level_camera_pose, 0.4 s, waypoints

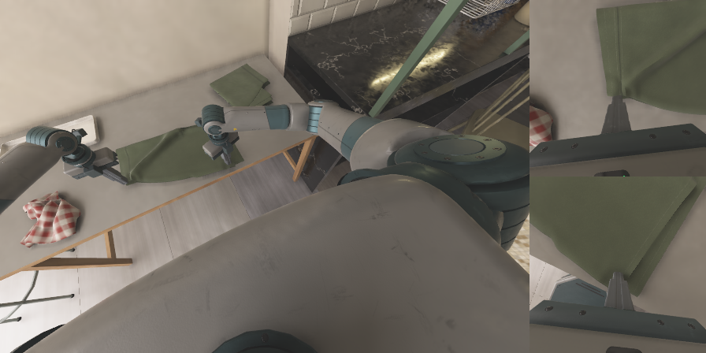R -159 669 385, -3 100 3, 68 0 74, 0. L -562 646 283, 0 100 0, 89 0 46, 0. Base. Head -28 65. Camera 686, 0 91 42, 100 0 0
R460667346497600503568500574000 L359662321500600500589500546000 B500500500 E500500

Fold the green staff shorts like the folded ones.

R461668346497600503568500574000 L361663321502600497589500546000 B501501500
